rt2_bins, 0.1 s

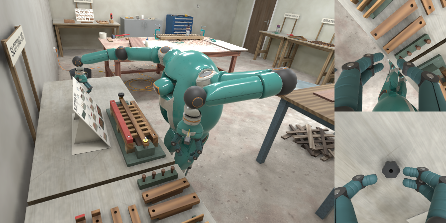R 547 -520 41, -1 0 -100, -81 58 1, 44, tips 0 -32 130, 12 30 131, -12 30 131. L 259 469 213, 0 0 -100, 76 -65 0, 25, tips 0 22 146, 12 -21 147, -12 -21 146. Base. Camera 594 937 721, -40 -77 -51, -91 42 8

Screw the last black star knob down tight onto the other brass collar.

0 128 128 122 128 128 128 165 128 128 128 128 128 128 128 128 128 128 128 128 128 128 128 204 128 128 128 128 128 128 128 128 128 128 128 128
